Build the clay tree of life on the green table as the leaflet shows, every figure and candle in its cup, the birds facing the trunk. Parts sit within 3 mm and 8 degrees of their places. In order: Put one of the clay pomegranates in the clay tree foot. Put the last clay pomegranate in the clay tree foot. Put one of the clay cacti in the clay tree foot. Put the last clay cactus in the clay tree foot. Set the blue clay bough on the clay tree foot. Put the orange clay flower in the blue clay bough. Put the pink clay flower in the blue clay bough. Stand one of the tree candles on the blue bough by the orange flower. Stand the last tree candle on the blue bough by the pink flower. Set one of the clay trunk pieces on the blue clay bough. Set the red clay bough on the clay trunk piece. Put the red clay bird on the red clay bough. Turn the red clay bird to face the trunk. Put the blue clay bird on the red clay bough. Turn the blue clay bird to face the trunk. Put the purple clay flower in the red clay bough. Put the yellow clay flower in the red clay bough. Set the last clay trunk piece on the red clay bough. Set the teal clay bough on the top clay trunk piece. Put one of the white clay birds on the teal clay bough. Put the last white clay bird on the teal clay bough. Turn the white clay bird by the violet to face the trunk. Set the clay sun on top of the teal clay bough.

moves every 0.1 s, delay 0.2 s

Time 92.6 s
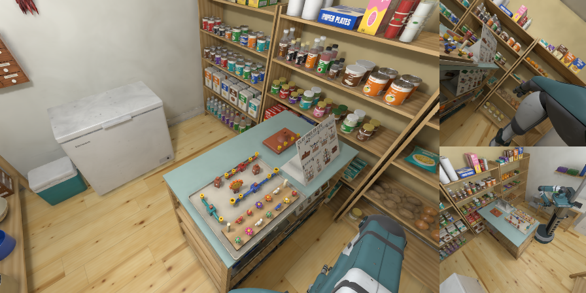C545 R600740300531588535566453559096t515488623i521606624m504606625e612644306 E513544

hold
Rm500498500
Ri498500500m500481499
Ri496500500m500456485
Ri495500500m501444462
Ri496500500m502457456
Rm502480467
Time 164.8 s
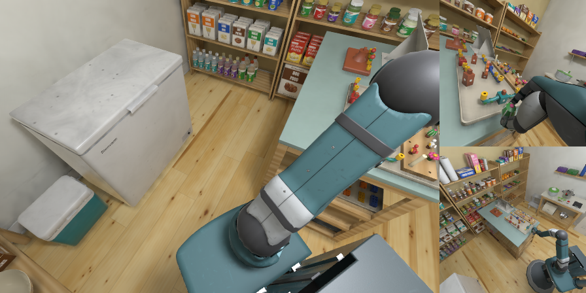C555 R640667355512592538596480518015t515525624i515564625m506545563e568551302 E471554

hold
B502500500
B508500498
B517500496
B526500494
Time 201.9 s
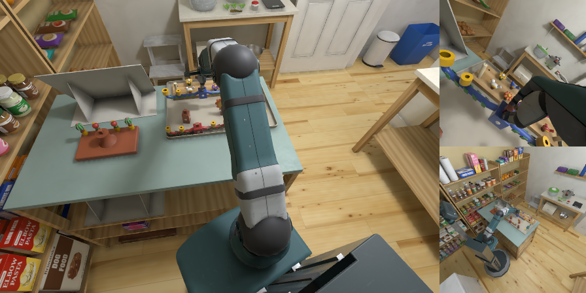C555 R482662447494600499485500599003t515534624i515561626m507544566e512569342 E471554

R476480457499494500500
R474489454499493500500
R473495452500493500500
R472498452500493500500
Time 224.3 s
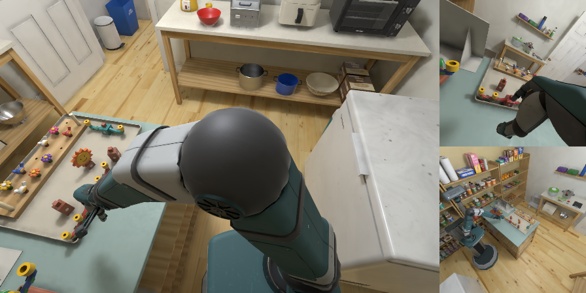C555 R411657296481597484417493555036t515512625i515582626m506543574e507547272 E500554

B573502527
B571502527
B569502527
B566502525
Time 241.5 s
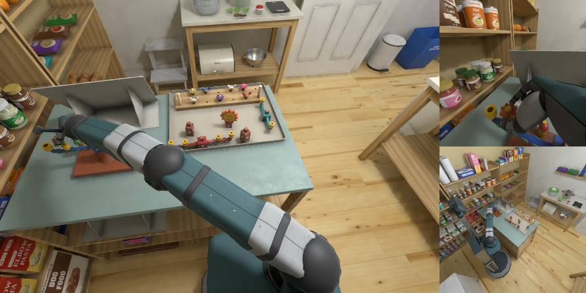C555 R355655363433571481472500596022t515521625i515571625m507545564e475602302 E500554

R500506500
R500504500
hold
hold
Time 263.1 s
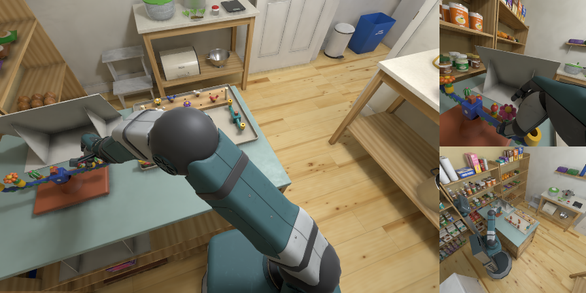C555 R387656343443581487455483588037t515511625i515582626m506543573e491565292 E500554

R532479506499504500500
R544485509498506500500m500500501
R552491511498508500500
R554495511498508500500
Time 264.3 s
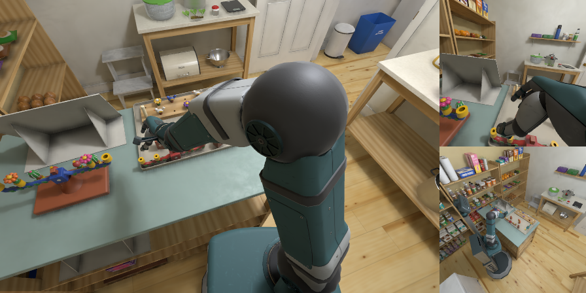C555 R442644354439579500485489598036t515511625i515582626m506543574e522544284 E500554

R556498512498513500500
R556499512498513501500
R557499512498513500500
R557499512498514500500
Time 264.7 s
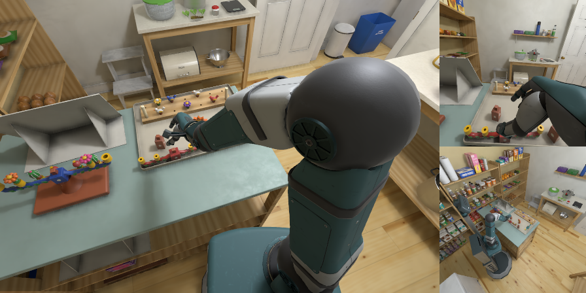C555 R462643358439579507500491600036t515511625i515582626m506543574e532540280 E500554

R557498512498514501500
R557498512498515501500
R557498512499515500500
R558498512499515500500
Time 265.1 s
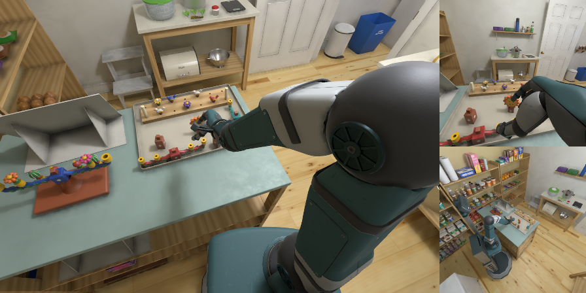C555 R487642363440578518522495597036t515511625i515582626m506543574e539538275 E500554

R558498512499516501500
R558498512499516501500
R556498511499515501500
R554499511499515501500
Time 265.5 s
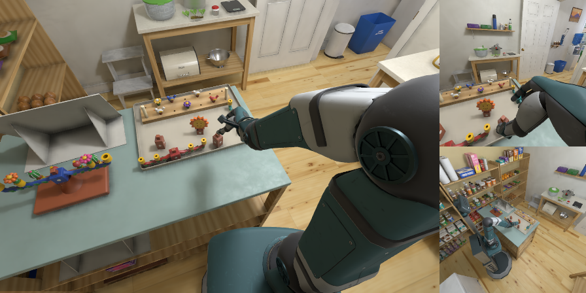C555 R510641368443577529543497590036t515511625i515582626m506543574e544537271 E500554

R548499510499513501500
R540499508499511500500
R531498506499508500500
R522499504500506500500
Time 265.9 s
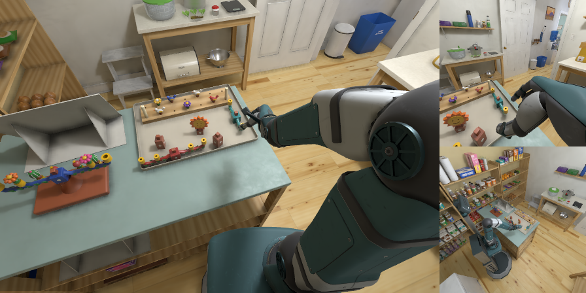C555 R530640372448576538559500581036t515511625i515582626m506543574e546537269 E500554

R513500502
R507500501
hold
hold
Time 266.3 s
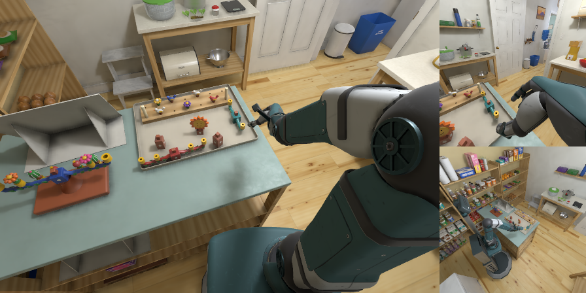C555 R537640374451576542565500576036t515511625i515582626m506543574e547537269 E500554

hold
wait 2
B499500506
B497500517
B494500530
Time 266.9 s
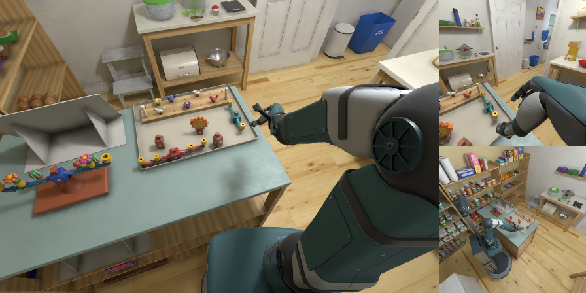C555 R538640374451577542565500576036t515511625i515582626m506543574e547537269 E500554

R499500499 B492500541
B490500551
R499500500 B488499561
B487499569
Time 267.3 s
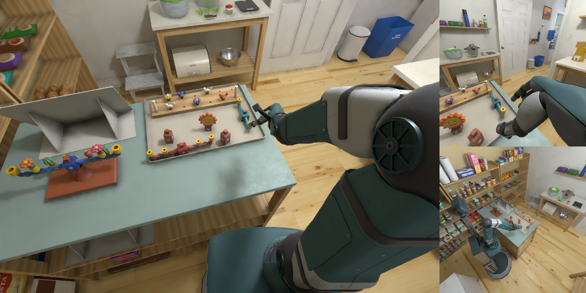C555 R538640374451577542565500576036t515511625i515582626m506543574e547537269 E500554

B486499574
B485499577
R500500500 B484499579
B484499579
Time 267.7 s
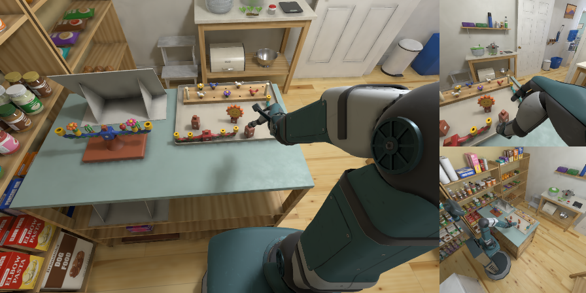C555 R537640374451576542565500576036t515511625i515582626m506543574e547537270 E500554

B485499578
B486499574
B487499568
B488499560
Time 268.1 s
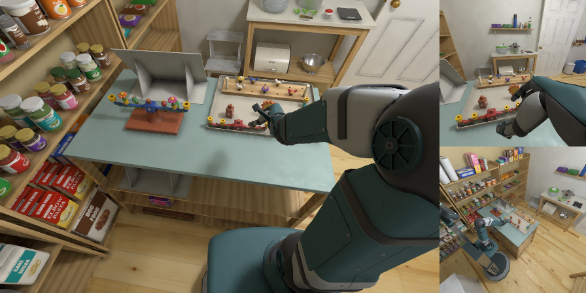C555 R537640374451576542565500576036t515511625i515582626m506543574e547537270 E500554

B490499551
B492499540
R501500501 B494500528
B497500516
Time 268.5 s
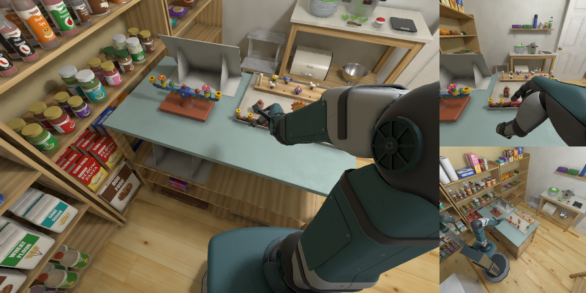C555 R537640374451576542565500576036t515511625i515582626m506543574e547537270 E500554

R501500500 B500500508
B503500509
B506500519
B509500533
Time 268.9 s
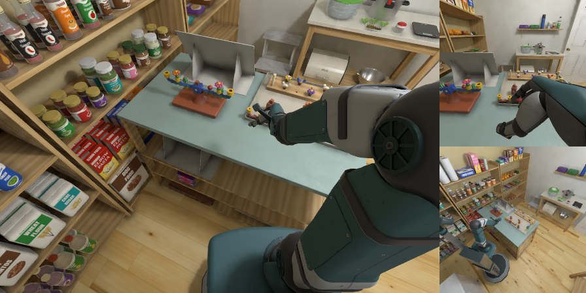C555 R538640374451576542565500576036t515511625i515582626m506543574e547537270 E500554

B512500545
R499500501 B515500554
B517501563
B519501571
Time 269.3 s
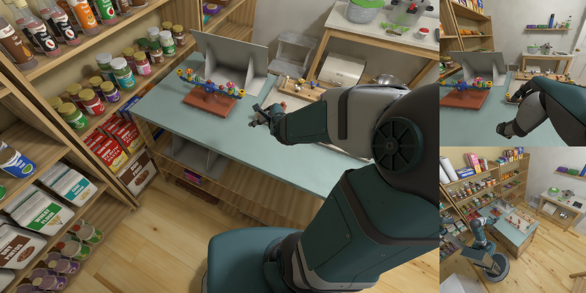C555 R538640374451576542565500576036t515511625i515582626m506543574e547537270 E500554

R499500499 B521501576
B522501579
B522501581
B522502581
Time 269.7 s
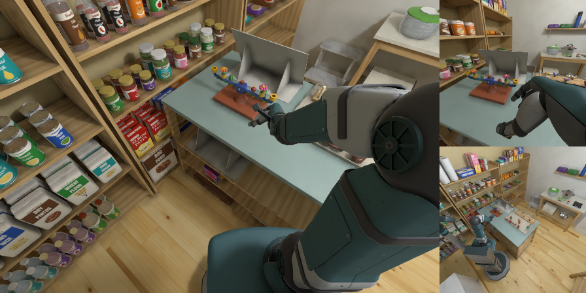C555 R537640374451576542565500576036t515511625i515582626m506543574e547537270 E500554

B522502579
B520501573
B518501566
B516501559
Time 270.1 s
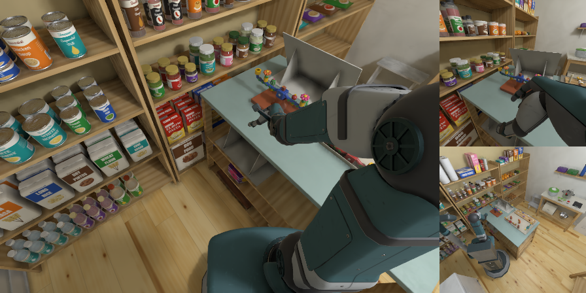C555 R537640374451576542565500576036t515511625i515582626m506543574e547537269 E500554

R500500500 B514501550
B511501538
R501500500 B508500526
B504500514
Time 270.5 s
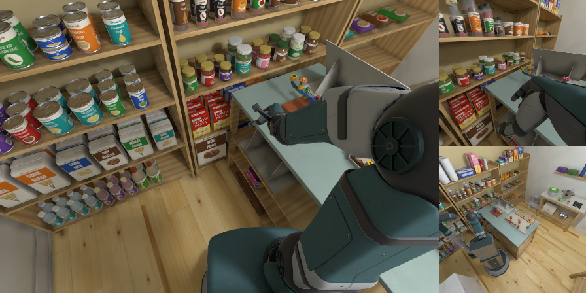C555 R537640374451577542565500576036t515511625i515582626m506543574e547537269 E500554

R501499499
hold
hold
hold
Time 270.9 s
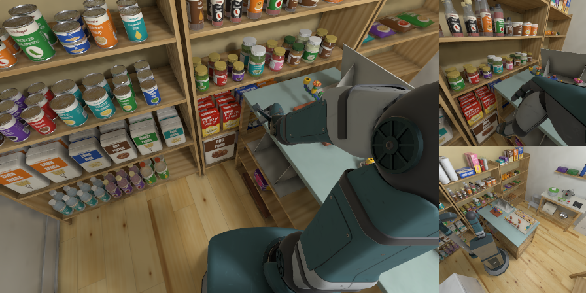C555 R538640374451577542565500576036t515511625i515582626m506543574e547537269 E500554

R511502499500503500500t500499500i500501500 B500500500
R524503498500506500500
R536505498500509500500
R544506497500511500500
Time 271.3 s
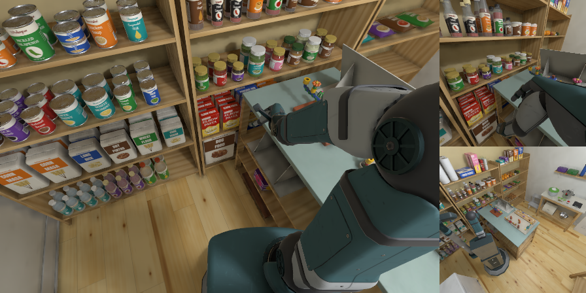C555 R539640374452577543566500575036t515511625i515582626m506543574e547537269 E500554

R550507497500513500500
R554508496500514500500
R556508496500514499500
R557508496500513499500
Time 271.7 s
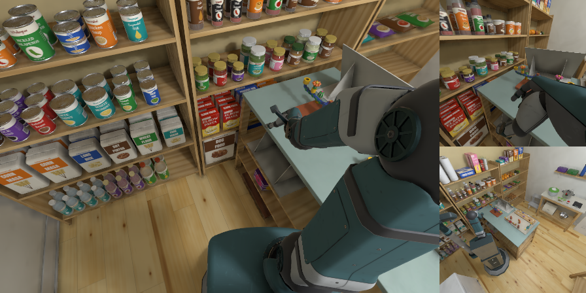C555 R556643373458576549576500564037t515511625i515583626m506543574e549537271 E500554

R557508496500513499500
R557508496500513500500
R557507496500513500500
R557508495500512500500
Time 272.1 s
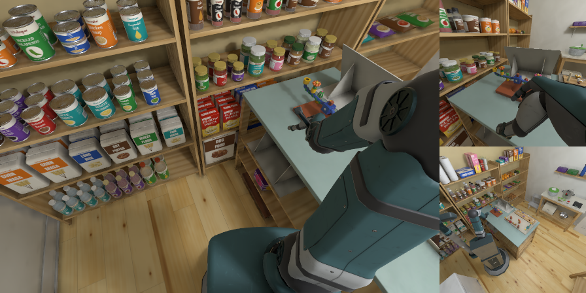C555 R578646372469576556587500549037t515511625i515583626m506543574e553538276 E500554

R557508495500512499500
R557508495500511499500
R557508495500511499500
R557508495500511500500
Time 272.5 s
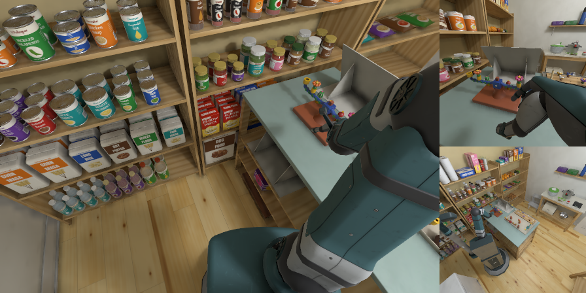C555 R601649371479576561594500533037t515510625i515583626m506543574e560540282 E500554

R557507495500510500500
R557507495500510499500
R556508495500509499500
R556508495500509500500
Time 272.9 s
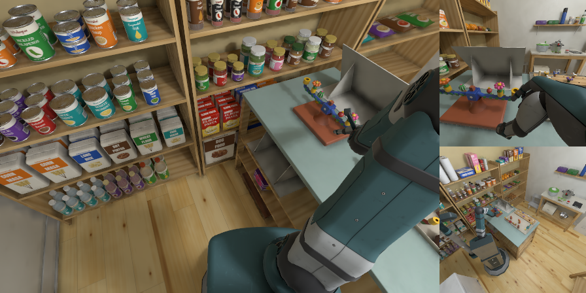C555 R621652370487576563598500520037t515510625i515583626m506543574e569544288 E500554

R556507495500508500500
R556507495500508499500
R556508495500508499500
R556508495500507499500
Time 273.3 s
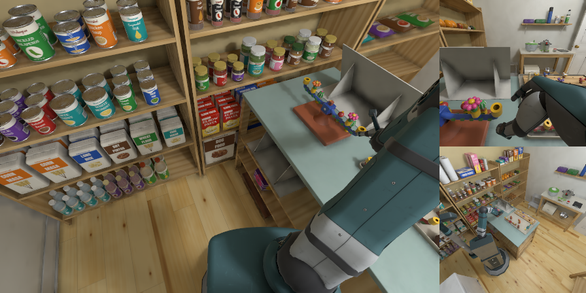C555 R644655369495577564600501507037t515510625i515583626m506543574e580550292 E500554

R556507495500507499500
R556507495500507500500
R555508495500506500500
R555508495500506499500
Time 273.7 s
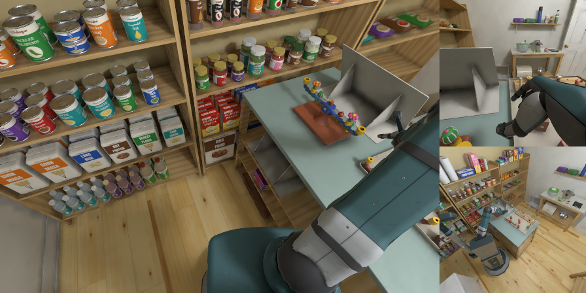C555 R670659368502577564600500496037t515510625i515583626m506543574e591558295 E500554

R555507495500506499500
R555507495500505499500
R554508495500505499500
R553508495500505500500
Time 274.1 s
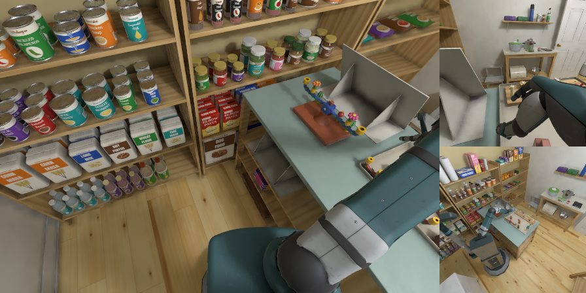C555 R689662367507577564599500489037t515510625i515583626m506543574e602568296 E500554

R546507496500504500500
R538506496501503499500
R528505497501503499500
R520505497
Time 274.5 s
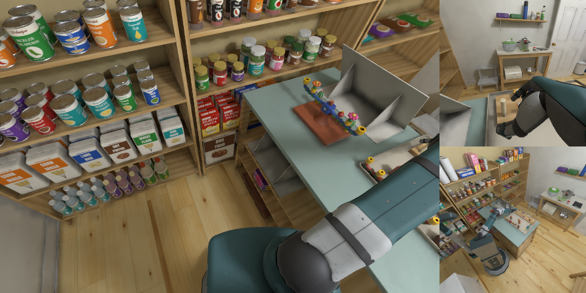C555 R713666366511577563598501482037t515510625i515583626m506543574e612582297 E500554

R511504498
R505504499
R502504499
hold
